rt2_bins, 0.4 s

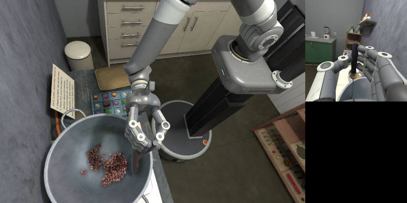R 528 385 481, -4 100 3, 99 4 11, 9, tips 0 -22 175, 30 11 178, 0 11 178, -30 10 177. Base. Camera 615 505 950, -21 -47 -86, -98 11 18

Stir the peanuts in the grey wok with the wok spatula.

0 150 125 99 124 100 128 255 128 128 128 128 128 128 128 128 128 128 128 128 128 128 128
